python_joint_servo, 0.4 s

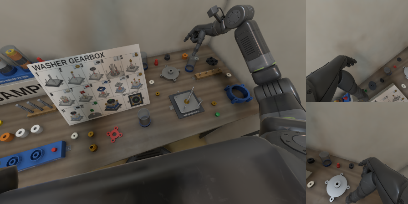R joints 50 50 -25 86 71 -73 23, 569 -318 186, -1 42 -91, 100 2 0, 72, tips 15 -12 123, 15 106 124, 6 44 74, -10 40 66, -21 39 59. L joints 116 -1 -52 46 53 -106 37, 568 24 530, 0 0 -100, -100 0 0, 96, tips 15 12 123, 21 -106 124, 4 -106 125, -13 -107 122, -28 -104 102. Torso joints 311. Base. Head -12 59. Camera 72 -16 565, 48 -11 -87, -21 -98 0
right.servo_j([0.864, 0.867, -0.437, 1.509, 1.236, -1.280, 0.396])
right.gripper.move(0.072)
right.move_thumb(0.015, -0.012, 0.123)
right.move_index(0.015, 0.106, 0.124)
right.move_middle(0.006, 0.044, 0.074)
right.move_ring(-0.010, 0.040, 0.066)
right.move_little(-0.021, 0.039, 0.059)
left.servo_j([2.032, -0.012, -0.911, 0.796, 0.932, -1.857, 0.638])
left.gripper.move(0.096)
left.move_thumb(0.015, 0.012, 0.123)
left.move_index(0.021, -0.106, 0.124)
left.move_middle(0.004, -0.106, 0.125)
left.move_ring(-0.013, -0.107, 0.122)
left.move_little(-0.028, -0.104, 0.102)
torso.move(0.311)
base.move(0.000, 0.000, 0.000)
head.move(-0.208, 1.027)

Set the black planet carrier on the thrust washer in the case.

right.servo_j([0.791, 0.918, -0.421, 1.578, 1.038, -1.223, 0.694])
right.gripper.move(0.037)
right.move_thumb(0.015, 0.013, 0.127)
right.move_index(0.016, 0.079, 0.128)
right.move_middle(0.006, 0.044, 0.072)
right.move_ring(-0.010, 0.040, 0.064)
